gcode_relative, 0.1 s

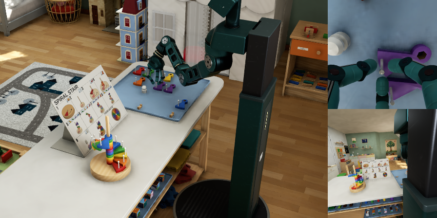R 531 -268 59, 0 0 -100, -70 -71 0, 20, tips 0 -18 153, 16 9 153, -16 9 153. Base. Camera -529 1862 1327, 37 -77 -52, -90 -43 1

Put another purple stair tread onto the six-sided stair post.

G91 G1 X0.1 Y-0.4 Z-1.4 A0.0 B0.0 C0.0 S10.1
M100 (thumb) 0.0 1.6 0.0
M100 (index) -1.0 -0.6 0.1
M100 (middle) 1.6 -0.8 0.0
